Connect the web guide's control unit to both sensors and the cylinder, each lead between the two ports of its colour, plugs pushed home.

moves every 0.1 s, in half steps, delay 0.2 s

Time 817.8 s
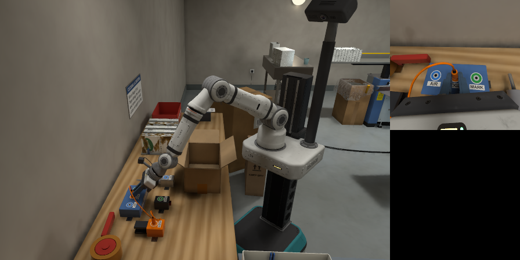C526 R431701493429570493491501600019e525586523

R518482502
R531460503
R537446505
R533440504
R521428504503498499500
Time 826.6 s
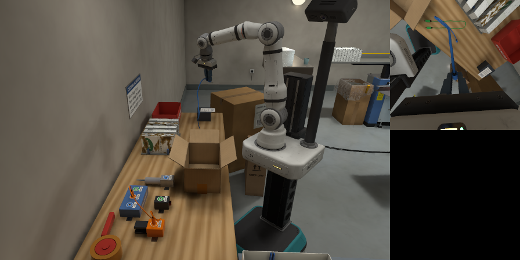C526 R524606638512598518429495571013e592536572

R496388495490500512500
R496388488491498513500
R496388481490498515500
R497390472490498515500
R496396462490498515500
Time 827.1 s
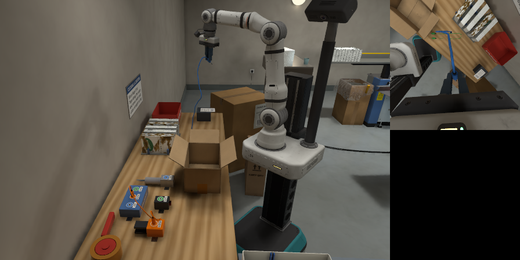C526 R523576637499600510430493571013e594536571

R492404445489496514500
R491410430490496512500
R486424415489494510500
R484440404489494510500
R482456395487494509500
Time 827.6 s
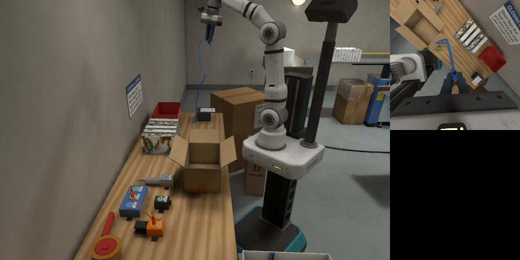C526 R522549625486599501429489570013e593536572

R479468392487492506500
R477480388488492504500
R477488388487492501500
R482492384488492500500
R484496385487492499500
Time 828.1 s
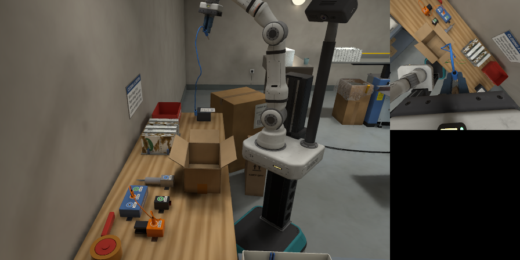C526 R516538598480598490426492566013e595535568

R487500384488492497500
R491500385489492495500
R497498384487492494500
R499498383486492496500
R501498384486492496500
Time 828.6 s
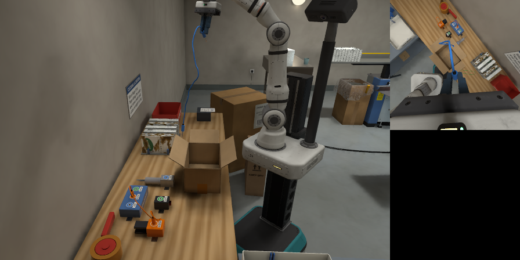C526 R513537568484597480421499561013e597535564

R502498382486492496500
R502500382487494499500
R502500382486494500500
R502500382483496504500
R499500383484496506500
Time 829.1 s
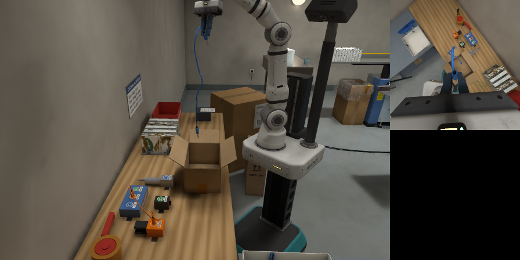C526 R513536537489594469417508555013e596535562

R497502384484498506500
R493502381483500508500
R491502380482500510500
R493502381482500510500
R492506383482502510500
